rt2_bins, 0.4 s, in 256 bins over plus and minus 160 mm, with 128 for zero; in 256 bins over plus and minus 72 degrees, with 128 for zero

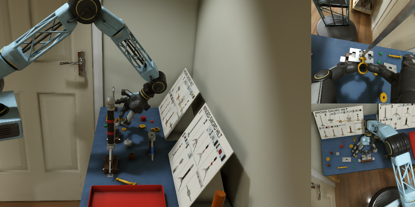R 631 19 108, -50 41 -77, 36 90 24, 24, tips 0 -26 157, 30 114 166, 0 21 161, -30 110 168. Camera 113 -1361 791, 42 82 -37, 90 -44 4

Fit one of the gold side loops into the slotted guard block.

0 128 128 126 128 128 128 240 128 128 128 128 128 128 128 128 128 128 128 128
